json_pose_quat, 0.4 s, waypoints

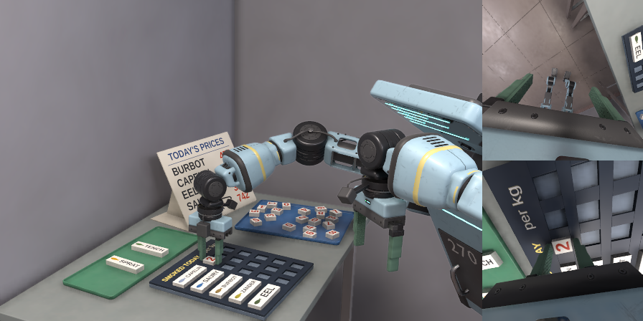R 612 -447 32, 0 0 -100, -67 75 0, 40. L 428 62 249, 0 0 -100, 0 -100 0, 110. Base. Camera 1025 956 741, -32 -90 -28, -94 33 0
{"right": {"position": [0.612, -0.447, 0.032], "rotation": [0.002, -0.357, 0.934, 0.001], "gripper": 0.040}, "left": {"position": [0.428, 0.062, 0.249], "rotation": [0.000, 1.000, 0.000, 0.000], "gripper": 0.110}, "base": [0.000, 0.000, 0.000]}

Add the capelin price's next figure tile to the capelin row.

{"right": {"position": [0.602, -0.456, 0.061], "rotation": [0.002, -0.368, 0.930, 0.001], "gripper": 0.045}}
